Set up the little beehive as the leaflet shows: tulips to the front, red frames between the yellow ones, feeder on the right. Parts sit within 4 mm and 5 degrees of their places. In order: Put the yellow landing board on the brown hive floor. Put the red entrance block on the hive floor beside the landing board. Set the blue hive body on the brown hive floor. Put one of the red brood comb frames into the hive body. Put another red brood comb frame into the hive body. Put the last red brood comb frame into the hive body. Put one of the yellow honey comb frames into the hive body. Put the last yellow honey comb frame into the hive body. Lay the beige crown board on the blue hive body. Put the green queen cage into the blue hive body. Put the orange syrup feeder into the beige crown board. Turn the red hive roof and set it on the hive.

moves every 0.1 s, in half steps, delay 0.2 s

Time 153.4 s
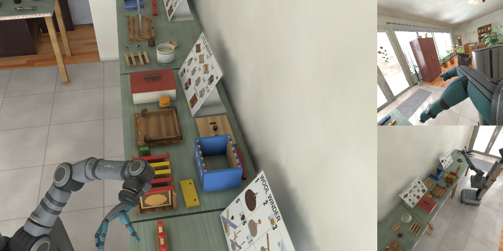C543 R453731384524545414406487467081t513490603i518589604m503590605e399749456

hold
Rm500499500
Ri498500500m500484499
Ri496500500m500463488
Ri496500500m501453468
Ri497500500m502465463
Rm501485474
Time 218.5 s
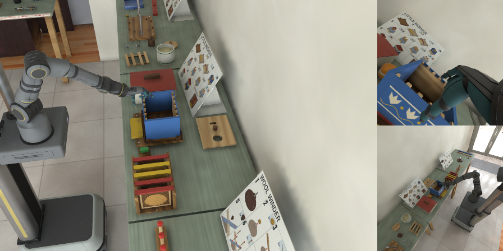C543 R447782600532593515592465518061t513489603i513589604m505537563e357699552

R509474447504512504500t500511501i500489501
R513478418507520507500t500508500i500488500
R519488394512530508500i500488500
R519498378516538509500t500502498i500489500
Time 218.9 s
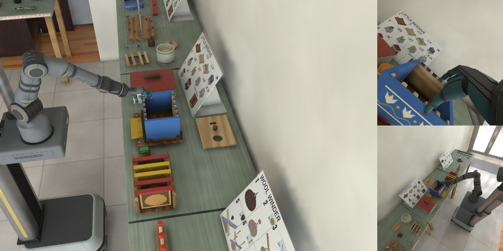C543 R448780595531594516593466514041t513504607i513577605m505537563e353698552

R521506374519542509500t500506499i500489500e494502473
R519510376519544509500t500510500i500495500
R520512381520544507500t500511500i500495500
R517514387522544506500t500502500i500496499
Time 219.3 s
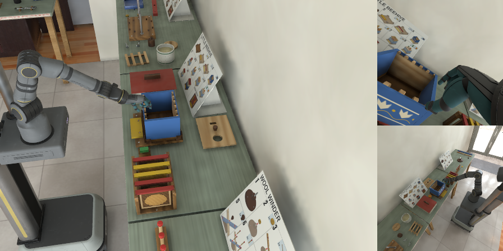C543 R451779575530594518595471491028t513509604i513563605m505537563e351697548

R517514390523544504500t501507499i501488498m500500498
R516512394521544503500t500503500i500499500m500499500
R515512396520544502500t500505499i500497499m500499500
R515512398521544500500t499501500i499505501m500500501
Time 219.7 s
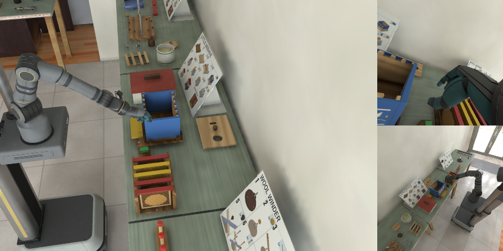C543 R454781557532592522590477464016t513517604i513555604m505537562e353699545

R515512398520544499500
R515512398521544497500t500499501e515516471
R515512398521546494500
R515514396519546493500
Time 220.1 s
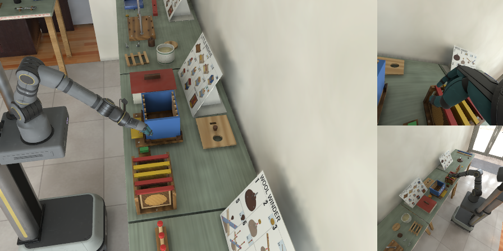C543 R457783540538589524578484440016t512519604i513559605m505536562e355701542

R515514396519544493500
R515514393519544490500
R516514391519544490500
R516514386518544489500
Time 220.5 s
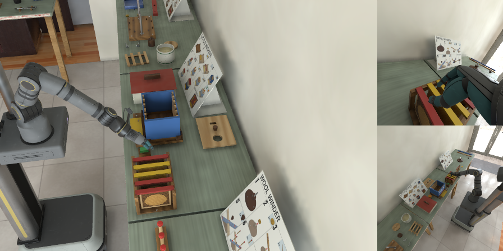C543 R460786522547585524559490420017t513519605i513559605m505536563e358704536

R517516384516544488500e521538455
R517520381515542486500
R517526387512538487500
R513530397511532488500
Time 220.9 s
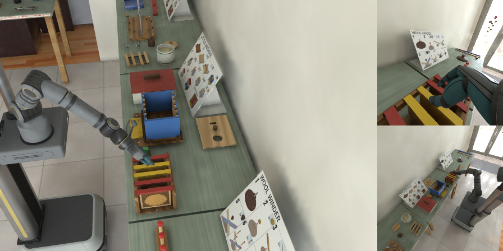C543 R463788503558579519537496407017t513519605i513559605m505536563e361710529

R512534420506526490500
R509538441504518493500
R505532464
R503518481501504499500
